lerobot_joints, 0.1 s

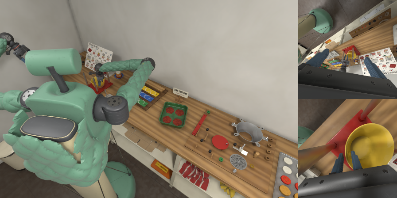R joints 87 12 -104 96 -94 60 -39, 701 213 82, 1 26 -97, 84 53 15, 24. L joints 111 99 -89 111 117 -98 -55, 520 640 423, 12 -41 -90, 96 29 0, 110. Torso joints 761. Base. Camera -454 -516 1098, 70 13 -70, 17 -99 -1
{"right_j1.pos": 87.2, "right_j2.pos": 12.4, "right_j3.pos": -104.1, "right_j4.pos": 95.7, "right_j5.pos": -93.7, "right_j6.pos": 60.3, "right_j7.pos": -39.2, "right_grip.pos": 22, "left_j1.pos": 111.1, "left_j2.pos": 99.2, "left_j3.pos": -89.1, "left_j4.pos": 110.9, "left_j5.pos": 116.6, "left_j6.pos": -97.8, "left_j7.pos": -55.3, "left_grip.pos": 100, "t1.pos": 761.3, "forward.pos": 0.0, "left.pos": 0.0, "turn_left.pos": 0.0}

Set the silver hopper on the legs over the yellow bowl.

{"right_j1.pos": 88.8, "right_j2.pos": 12.8, "right_j3.pos": -102.8, "right_j4.pos": 96.6, "right_j5.pos": -92.2, "right_j6.pos": 61.8, "right_j7.pos": -39.0, "right_grip.pos": 22, "left_j1.pos": 111.1, "left_j2.pos": 99.2, "left_j3.pos": -89.1, "left_j4.pos": 111.0, "left_j5.pos": 116.6, "left_j6.pos": -97.8, "left_j7.pos": -55.3, "left_grip.pos": 100, "t1.pos": 761.5, "forward.pos": 0.0, "left.pos": 0.0, "turn_left.pos": 0.0}
